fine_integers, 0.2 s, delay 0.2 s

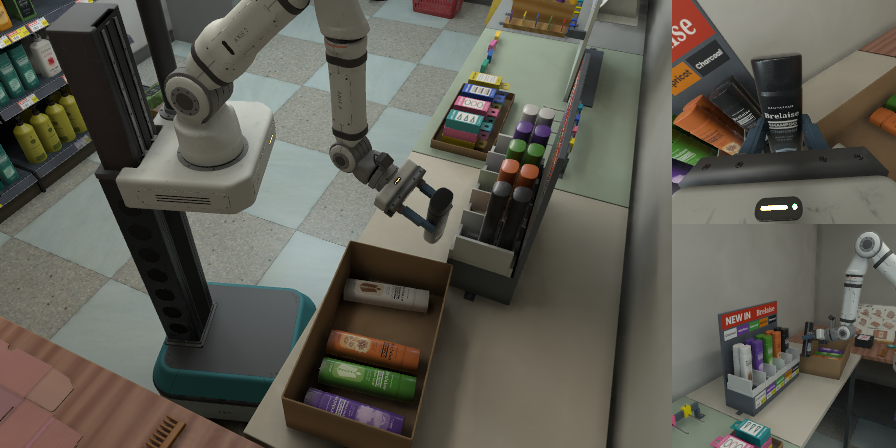R 576 -181 220, 83 -44 -34, -55 -76 -36, 48. Base. Camera 456 -936 937, -8 70 -71, 99 11 -1
57577,-18052,22031,22825,-10708,17756,4842,0,0,0

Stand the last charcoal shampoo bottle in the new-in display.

59427,-14204,22647,22639,-6143,18389,4269,19,0,0
